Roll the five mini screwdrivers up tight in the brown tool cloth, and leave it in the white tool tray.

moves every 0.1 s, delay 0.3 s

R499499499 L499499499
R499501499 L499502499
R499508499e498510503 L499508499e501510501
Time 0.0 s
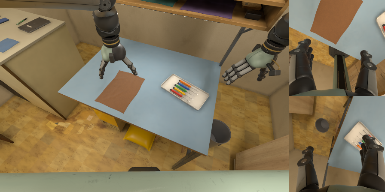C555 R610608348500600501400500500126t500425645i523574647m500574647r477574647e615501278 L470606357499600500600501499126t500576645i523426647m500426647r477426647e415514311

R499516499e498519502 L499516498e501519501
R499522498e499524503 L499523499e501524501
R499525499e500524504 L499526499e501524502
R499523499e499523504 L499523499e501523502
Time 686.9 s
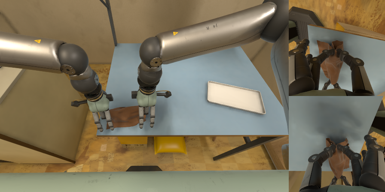C555 R500631323492600499511500401000t500489645i523577646m500506647r477578645e573532320 L457631320502600508488492599000t500507645i523422645m500490646r477422645e390531304

R500491502 L501491500
R500491501 L501491500
R501491501 L500491500
R501492501 L500491500
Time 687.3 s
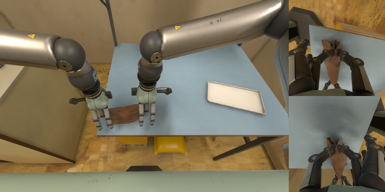C555 R500627324492600499511500401000t500489645i523577646m500506647r477578645e574530319 L457628321502600508488492599000t500507645i523422645m500490646r477422645e389529303

R501492501 L501491499
L501494499
hold
R500499499
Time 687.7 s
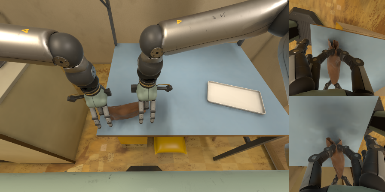C555 R500624325492600499511500401000t500489645i523577646m500506647r477578645e574528318 L457624321502600508488492599000t500507645i523422645m500490646r477422645e388527302

hold
hold
hold
hold
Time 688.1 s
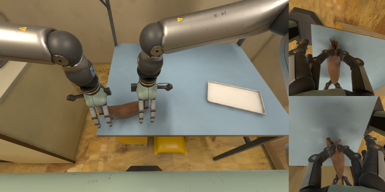C555 R499623325492600499511500401000t500489645i523577646m500506647r477578645e574527318 L457623321502600508488493599000t500507645i523422645m500490646r477422645e388526302

hold
hold
hold
hold
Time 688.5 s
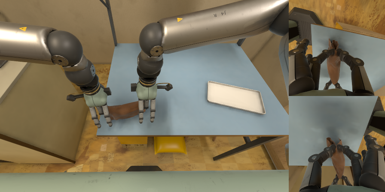C555 R499623326492600499511500401000t500489645i523577646m500506647r477578645e574527318 L457623321502600508488492599000t500507645i523422645m500490646r477422645e388526302

hold
hold
hold
hold
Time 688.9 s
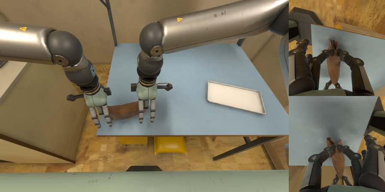C555 R499623326492600499511500401000t500489645i523577646m500506647r477578645e574527318 L457623321502600508488493599000t500507645i523422645m500490646r477422645e388526302

hold
R501495503 L500494503500501500500
R500490506 L499490506499501499500
R500488508 L499488507
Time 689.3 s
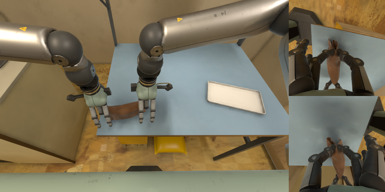C555 R499623326492600499511500401000t500489645i523577646m500506647r477578645e574527318 L457623321502600508488493599000t500507645i523422645m500490646r477422645e388526302

R500488507500501500500 L499488507500501499500
R500489507501501500500 L500488508500501499500
R500489507 L500489507500501499500
R500493504 L500493504
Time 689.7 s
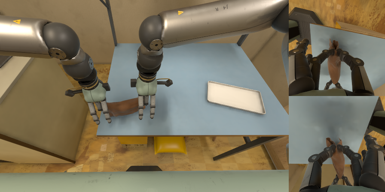C555 R499619329492600499511500401000t500489645i523577646m500506647r477578645e574525318 L456620324503600507489494599000t500507645i523422645m500490646r477422645e388525301

hold
hold
hold
B500498500
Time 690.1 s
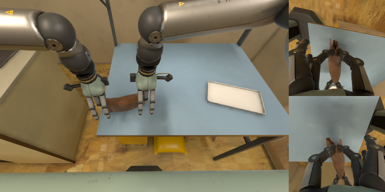C555 R499616331492600500510500401000t500489645i523577646m500506647r477578645e574523317 L456616327505600507490494599000t500507645i523422645m500490646r477422645e387524299

B500490500
B500479500
B500467500
B500457500
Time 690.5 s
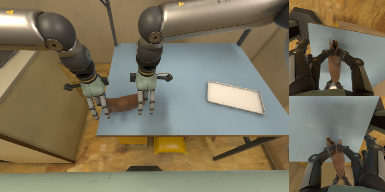C555 R499616331493600500510500401000t500489645i523577646m500506647r477578645e574523317 L456616327505600507490494599000t500507645i523422645m500490646r477422645e387524299

B500448500
B500441500
B500436500
B500436500
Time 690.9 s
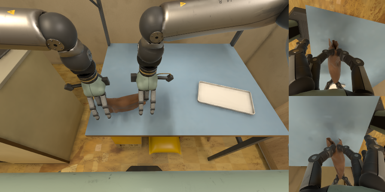C555 R500616331493600500510500401000t500489645i523577646m500506647r477578645e573523317 L457616327505600507490494599000t500507645i523422645m500490646r477422645e385523300

B500435499
B500438499
B500441500
B500449500
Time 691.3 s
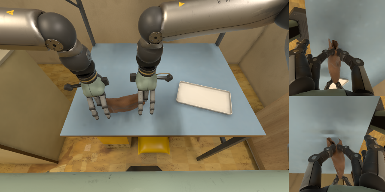C555 R499616331492600500510500401000t500489645i523577646m500506647r477578645e571523317 L456616327505600507490494599000t500507645i523422645m500490646r477422645e383524299

B500458500
B500468500
B500479500
B500490500
